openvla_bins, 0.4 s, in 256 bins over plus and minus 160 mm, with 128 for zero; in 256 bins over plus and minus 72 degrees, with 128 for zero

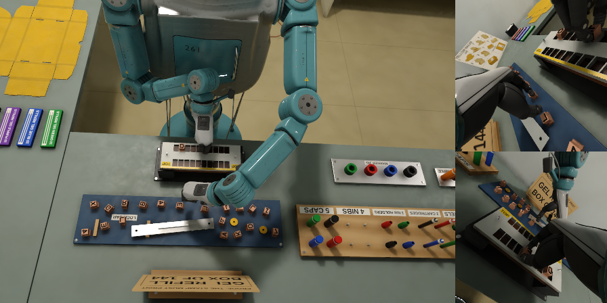R -72 -14 1055, -10 46 88, 0 89 -46, 6, tips 15 32 124, 16 60 125, 7 45 63. L -94 146 1000, -10 45 89, 97 23 -1, 14, tips 15 -27 124, 15 -68 125, 6 -43 74. Base. Camera 1017, 10 -45 -89

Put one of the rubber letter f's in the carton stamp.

128 129 130 128 128 128 0 128 126 129 128 129 129 128 128 128 131 130 128 128 128 128 37 128 128 128 128 128 128 128 128 128 128 128 128
